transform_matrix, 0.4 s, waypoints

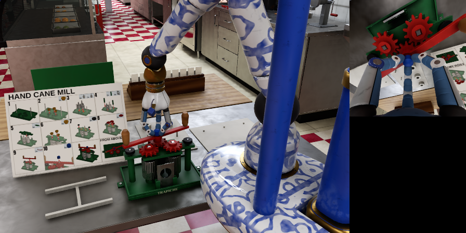R 389 169 178, 2 -2 -100, 93 36 1, 16, tips 0 -16 146, 15 8 146, -14 8 146. Base. Camera -417 630 689, 75 -49 -44, -55 -83 -1
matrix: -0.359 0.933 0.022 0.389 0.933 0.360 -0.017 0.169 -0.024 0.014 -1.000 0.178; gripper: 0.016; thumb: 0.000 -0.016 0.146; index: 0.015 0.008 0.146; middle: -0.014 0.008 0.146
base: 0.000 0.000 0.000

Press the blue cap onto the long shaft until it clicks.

matrix: -0.360 0.933 0.022 0.388 0.933 0.360 -0.016 0.170 -0.023 0.015 -1.000 0.235; gripper: 0.029; thumb: 0.000 -0.024 0.145; index: 0.021 0.012 0.146; middle: -0.021 0.012 0.145
